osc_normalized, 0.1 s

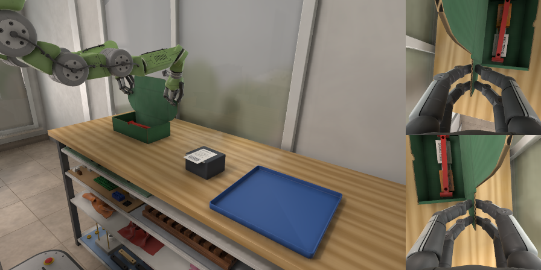R 749 -164 196, 21 33 -92, 98 -8 19, 0, tips 18 -7 146, 18 6 146, -18 6 146, -18 -7 146. L 755 177 195, 20 -34 -92, -98 -6 -19, 0, tips 19 8 145, 18 -6 145, -18 -6 146, -18 7 146. Base. Camera -180 -1052 508, 75 56 -36, 61 -79 3

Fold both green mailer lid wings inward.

[0.000, 0.000, 0.000, 0.000, 0.000, 0.000, 1.00, 0.000, 0.000, 0.000, 0.000, 0.000, 0.000, 0.000, 0.000, 0.000, 0.000, 0.000, 0.000, -0.007, 0.004, 0.008, 0.000, 0.000, 0.000, 1.00, 0.000, 0.000, 0.000, 0.000, 0.000, 0.000, 0.000, 0.000, 0.000, 0.000, 0.000, 0.000, 0.000, 0.000, 0.000]
